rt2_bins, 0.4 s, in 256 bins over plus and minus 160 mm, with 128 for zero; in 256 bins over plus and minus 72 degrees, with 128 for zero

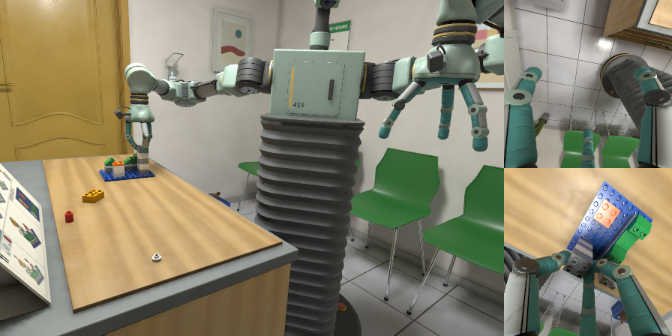R 163 -567 103, 5 3 -100, -65 -76 -6, 18, tips 0 -37 146, 5 5 144, -5 5 144. L 481 228 249, 0 0 -100, 0 -100 0, 142, tips 0 82 147, 71 -41 147, -71 -41 147. Base. Camera 1067 27 298, -95 -21 -23, -22 97 6

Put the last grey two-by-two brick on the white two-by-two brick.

0 129 129 134 128 128 128 216 128 127 129 124 129 124 133 130 125 128 129 128 128 128 128 0 128 128 128 128 128 128 128 128 128 128 128 128
